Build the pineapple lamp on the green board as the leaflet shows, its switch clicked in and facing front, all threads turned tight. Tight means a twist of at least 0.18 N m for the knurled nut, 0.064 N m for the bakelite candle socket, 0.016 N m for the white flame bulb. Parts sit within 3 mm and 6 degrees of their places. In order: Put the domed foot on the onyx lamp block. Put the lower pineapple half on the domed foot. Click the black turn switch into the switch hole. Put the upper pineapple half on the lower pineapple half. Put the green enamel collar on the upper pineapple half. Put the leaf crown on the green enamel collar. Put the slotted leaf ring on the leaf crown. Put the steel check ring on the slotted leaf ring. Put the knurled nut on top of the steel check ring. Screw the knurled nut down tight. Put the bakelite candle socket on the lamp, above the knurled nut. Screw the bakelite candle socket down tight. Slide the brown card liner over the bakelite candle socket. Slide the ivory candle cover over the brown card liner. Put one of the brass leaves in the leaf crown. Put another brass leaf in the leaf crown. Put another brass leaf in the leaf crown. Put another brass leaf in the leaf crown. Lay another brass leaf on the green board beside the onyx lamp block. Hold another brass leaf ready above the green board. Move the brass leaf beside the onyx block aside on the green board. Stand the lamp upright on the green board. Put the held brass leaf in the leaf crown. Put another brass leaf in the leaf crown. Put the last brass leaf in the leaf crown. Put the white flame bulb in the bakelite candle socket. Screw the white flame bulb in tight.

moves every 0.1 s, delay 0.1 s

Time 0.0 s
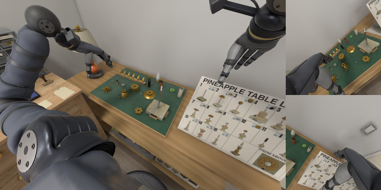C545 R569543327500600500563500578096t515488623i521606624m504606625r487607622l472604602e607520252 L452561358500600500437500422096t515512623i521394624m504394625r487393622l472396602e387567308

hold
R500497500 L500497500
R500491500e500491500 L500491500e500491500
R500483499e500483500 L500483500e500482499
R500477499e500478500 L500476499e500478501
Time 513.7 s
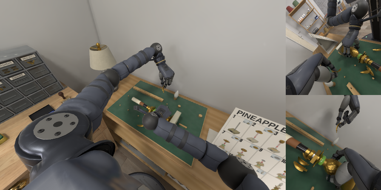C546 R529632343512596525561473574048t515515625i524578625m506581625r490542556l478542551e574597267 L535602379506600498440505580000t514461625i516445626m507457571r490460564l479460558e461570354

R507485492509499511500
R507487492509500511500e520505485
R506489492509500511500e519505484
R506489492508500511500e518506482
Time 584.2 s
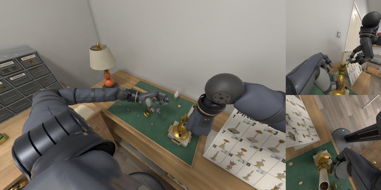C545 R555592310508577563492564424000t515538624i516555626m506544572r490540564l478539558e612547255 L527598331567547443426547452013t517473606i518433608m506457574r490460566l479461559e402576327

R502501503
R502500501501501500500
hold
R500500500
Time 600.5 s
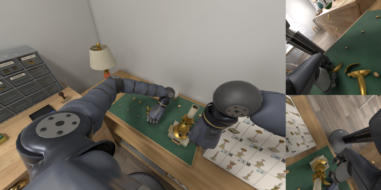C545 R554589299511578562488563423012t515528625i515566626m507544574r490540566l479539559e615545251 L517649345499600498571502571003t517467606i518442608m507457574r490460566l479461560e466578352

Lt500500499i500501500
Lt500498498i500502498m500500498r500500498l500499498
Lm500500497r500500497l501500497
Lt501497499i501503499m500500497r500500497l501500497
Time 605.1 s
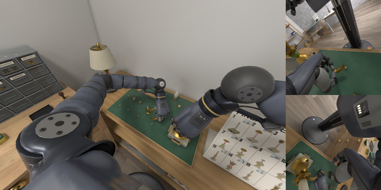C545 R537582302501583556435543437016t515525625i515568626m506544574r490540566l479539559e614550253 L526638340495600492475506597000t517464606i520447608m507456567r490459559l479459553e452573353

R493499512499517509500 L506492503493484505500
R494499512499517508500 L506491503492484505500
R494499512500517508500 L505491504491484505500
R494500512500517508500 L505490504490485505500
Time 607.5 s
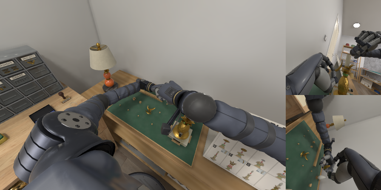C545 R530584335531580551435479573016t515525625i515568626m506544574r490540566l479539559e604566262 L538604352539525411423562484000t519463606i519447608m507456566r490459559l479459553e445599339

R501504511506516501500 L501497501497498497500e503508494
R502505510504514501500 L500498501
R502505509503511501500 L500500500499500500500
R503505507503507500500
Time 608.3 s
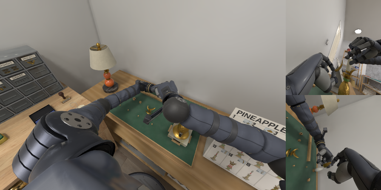C545 R532587342544576547460469586016t515525625i515568626m506544574r490540566l479539559e595571268 L538602353542517411426564477000t518463606i519447608m507456566r490459559l479459553e447603336

hold
hold
R500499500499501500500 L501499499
R501499501498503501500 Le502504497
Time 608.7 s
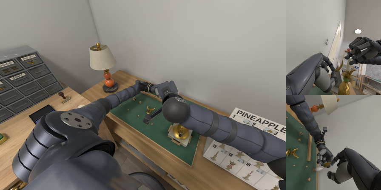C545 R533587342544576547461469587016t515525625i515568626m506544574r490540566l479539559e594571268 L538602352542517411426564477000t518463606i519447608m507456566r490459559l479459553e447603336

R502498502497506503500e497491505 L501500499501500500500
R502497502497508504500e496483507 L502500498501499501500e501505497
R502497502497509504500e496479508 L503499498e501505496
R502497502496509504500e495479507 L503500498500499501500e502506495
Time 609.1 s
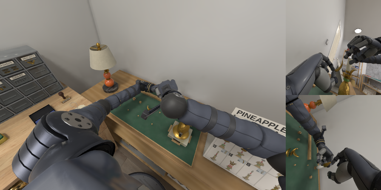C545 R533586343545580541469471591016t515525625i515568626m506544574r490540566l479539559e593568270 L539602352543518411426564477000t518463606i519447608m507456566r490459559l479459553e447604335

R503497502496508504500e495479506 L504499498501498501500e502505496
R502497502496508504500e495479506 L505499497e501504496
R502497501496509504500e494479506 L505500497501498501500e501504496
R503497502496509504500e494480505 L504500497501498501500e501505496
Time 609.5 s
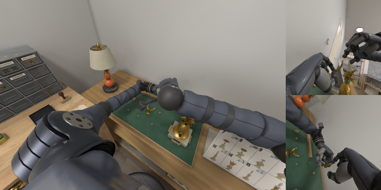C545 R534586343545584530483475595016t515525625i515568626m506544574r490540566l479539559e591559273 L541602351544519413426563476000t518463606i519447608m507456566r490459559l479459553e448607333

R503497502496508503500e494480504 L504499497501498501500e501505496
R503497502496508503500e494481504 L505499497501498502500e501504497
R503497502496509504500e494481503 L505499497e500503498
R503497502496509504500e494481503 L504499497501499501500e500501499
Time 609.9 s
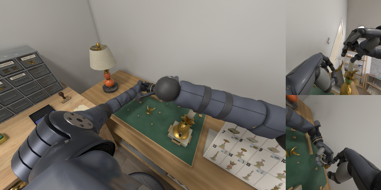C545 R535585344543588519497480598016t515525625i515568626m506544574r490540566l479539559e588550275 L543602350546522414425562475000t518463606i519447608m507456566r490459559l479459553e448609332

R502497502496508504500e493480502 L504499498501498501500
R502497502496508504500e493483502 L504499498501498501500
R503497501496508504500 L503500498501499501500
R503497501497508503500 L502500498501499501500
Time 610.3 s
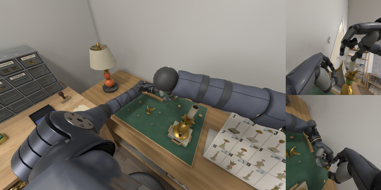C545 R536584345540591508511487599016t515525625i515568626m506544574r490540566l479539559e585542276 L545601349548523415425561474000t518463606i519447608m507456566r490459559l479459553e448609331

R502498501498506502500 L502500498
R501499501499503501500
R501499501499501501500
hold
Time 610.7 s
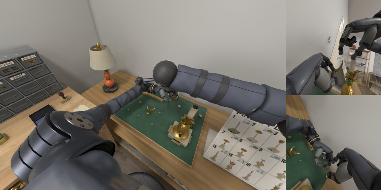C545 R537583345537593502520491598016t515525625i515568626m506544574r490540566l479539559e584542277 L546602348548525416425560474000t518463606i519447608m507456566r490459559l479459553e448609331

R500500499
hold
hold
hold
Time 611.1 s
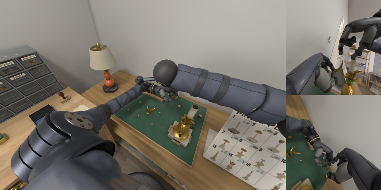C545 R537583345536593501520491598016t515525625i515568626m506544574r490540566l479539559e584542277 L546602348548525416425560474000t518463606i519447608m507456566r490459559l479459553e448609331

R502504500t501504499i500495499
R503508500500500499500m500500498r500500499l500500499
R504512500500500498500m500500499r500501500l500500499
R504513501t500501500m500500499r500500499
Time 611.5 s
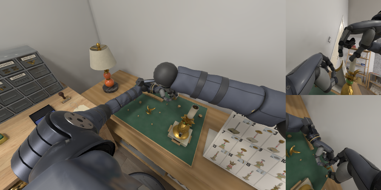C545 R538585345537593501520491598011t515528624i515564625m507544573r490540566l479539559e584543277 L546602348549525416425560474000t518463606i519447608m507456566r490459559l479459553e447609331

R504513500m500500499r500500499l500500499e501503500
R505512500r500500498
R504509500m500500499
R503507500i500499500m500500502r500500501l500500501
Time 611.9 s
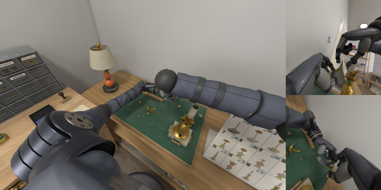C545 R540591345538593501520491598010t515528624i515564625m507544572r490540564l479539558e585545276 L546602348549525416425560474000t518463606i519447608m507456566r490459559l479459553e448609331

Rt500501500m500500501r500500501l500500501 Li501504497
Rm499500500r499500500l501500500
Ri500502500m500500501r500500501l501500501
R500500499m500500501
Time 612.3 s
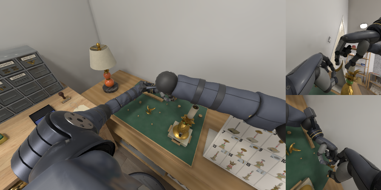C545 R540592345538593501520491598009t515529624i515563625m506544573r490540565l479539558e586546276 L546602348549525416425560474000t518463606i519447608m507456566r490459559l479459553e448609331

Rt500502500i500497500l500500501
Rt500503500i500497500
Rt500503500i500496500
Rt499503500i500496500
Rt499503500
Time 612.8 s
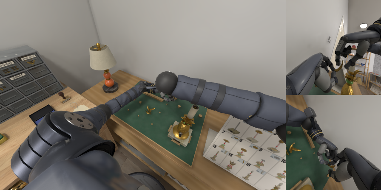C545 R540592345538593501520491598005t515532624i516561625m506544574r490540566l479539560e586546276 L546602348549525416425560474000t518463606i519447608m507456566r490459559l479459553e447609331

Ri501496500
Rt500503500i500496500
Rt500503500i500496500
Rt500503500i500495500
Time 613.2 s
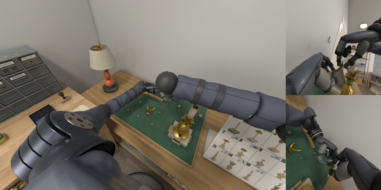C545 R540592345538593501520491598000t515535624i516557625m506544574r490540566l479539560e586546276 L546602348549525416425560474000t518463606i519447608m507456566r490459559l479459553e447609331

Rt500503500i500498500
Rt500503501i500501500
Rt501501500i501497499
Ri501496499m500500499r500500499l500500499
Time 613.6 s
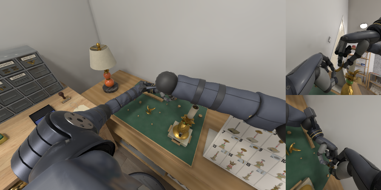C545 R540592345538593501520491598000t515537624i516555626m506544574r490540566l479539560e586546276 L546602348549525416425560474000t518463606i519447608m507456566r490459559l479459553e447609331

Rt500501499i501494499m500500498r500500498l500500498
hold
Rt500503499i500496499m500500498
hold
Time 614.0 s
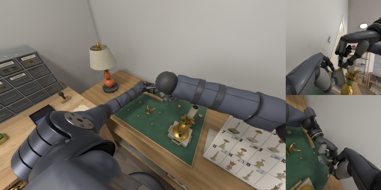C545 R540592345538593501520491598000t515537624i517553626m506544572r490540564l478539558e586546276 L546602348549525416425560474000t518463607i519447608m507456566r490459559l479459553e447609331

Lt500498499i500503498
Lt500499500i500501500
Lt500501500i500499500
Lt500502500i500498500
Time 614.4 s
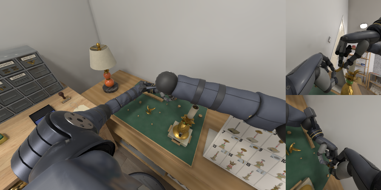C545 R540592345538593501520491598000t515537624i516553626m506544571r490540564l478539558e586546276 L546602348549525416425560474000t518463607i519447608m507456566r490459559l479459553e447609331

Lt500504500i500496499
Lt500505501i500495500
Lt500509500i499489500m500500504r500500502l500501502
Lt500506499m500500506r500500503l500502503
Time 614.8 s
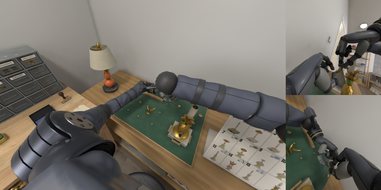C545 R540592345538593501520491598000t515537624i516553626m506544571r490540564l478539558e586546276 L546602349549525416425560474002t518467607i519443607m507456566r490459559l479459553e447609331

Lt500503499m500500506r500500504l500502503
Li499498500m500500504l501501503
hold
Lr499500502
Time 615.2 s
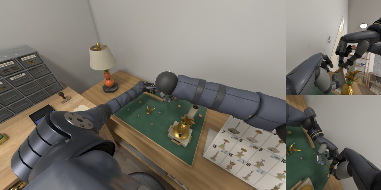C545 R540592345538593501520491598000t515537624i516553626m506544571r490540564l478539558e586546276 L546602348549525416425560474012t518472606i518434608m507457573r490459563l479461557e447609331

Ll500500501
Lm500500501l500500501
Lr500501501l500500501
hold
R502497496500501500500 Lr500501501
R504494493
R506491493499502502500
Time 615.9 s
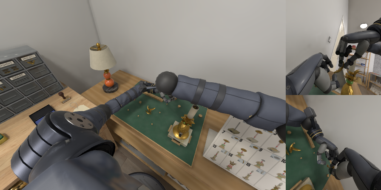C545 R541592344538593501520491598000t515537624i516553626m506544571r490540564l478539558e586546276 L546602348549525416425560474012t518472606i517434608m507457574r490460566l479461559e448609331

R509490494498504504500
R512489497497506506500
R514489500497507507500e508489494
R517489503496510509500e507485494
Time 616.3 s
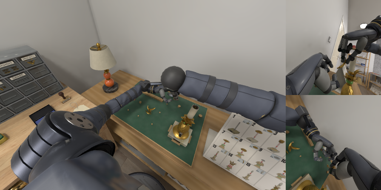C545 R544588342533594496526495596000t515537624i516553626m506544571r490540564l478539558e589545274 L546602348549525416425560474012t518472606i517434608m507457574r490460566l479461559e448609331

R519488505495513510500e505483494
R519489506495514511500e503484495
R517490505496515511500e503490496
R516491504496515511500e503488495
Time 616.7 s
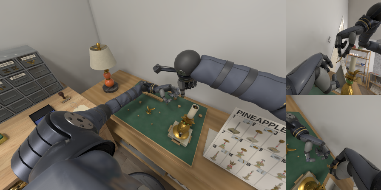C545 R551583343517597486543506590000t515537624i516553626m506544571r490540564l478539558e592537272 L546601348548525416425560474012t518472606i517434608m507457574r490460566l479461559e447609331

R515493502497515511500e503490496
R514494500497516510500
R513494499497516509500
R512495498498516509500
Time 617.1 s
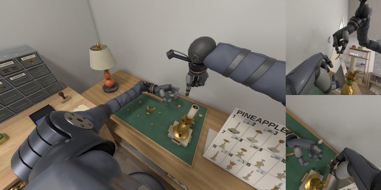C545 R557580344497598479560519577000t515537624i516553626m506544571r490540564l478539558e593535270 L546601349549525416425560474012t518472606i517434608m507457574r490460566l479461559e447609331

R511497496498516509500
R510497495498516509500
R510497494498517508500
R509498494498517508500
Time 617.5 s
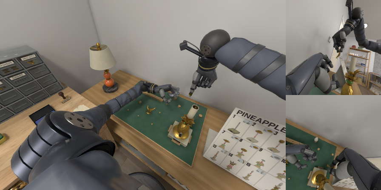C545 R561578343478595479574530560000t515537624i516553626m506544571r490540564l478539558e595536269 L546602348549525416425560474012t518472606i517434608m507457574r490460566l479461559e447609331

R509499493498517508500
R509499492499517507500e510501492
R507500491499517507500e510495491
R507500490499517507500e511493489
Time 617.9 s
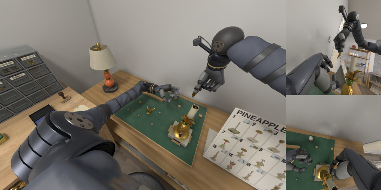C545 R565577340462591485583541539000t515537624i516553626m506544571r490540564l478539558e599538267 L546602348549525416425560474012t518472606i517434608m507457574r490460566l479461559e447609331

R506500489499518507500e511497490
R506501488498518507500
R506502488498517506500
R505503487498517506500e512502488
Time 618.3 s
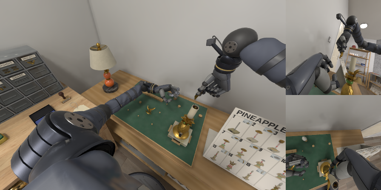C545 R567577336450586495585550515000t515537624i516553626m506544571r490540564l478539558e604537262 L546602348549525416425560474012t518472606i517434608m507457574r490460566l479461559e448609331

R505503486498518506500e512495486
R504504485498518506500e513495484
R503505485498518506500e513503486
R503508484498517506500e514508485
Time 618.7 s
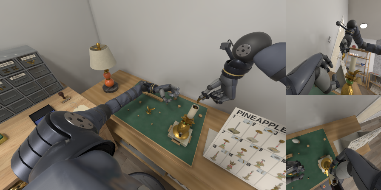C545 R569579330443582508581558491000t515537624i516553626m506544571r490540564l478539558e609536256 L546601348549525416425560474012t518472606i517434608m507457574r490460566l479461559e447609331

R503510483498517506500
R502513482498517506500
R501515482498516505500
R500517484497513504500
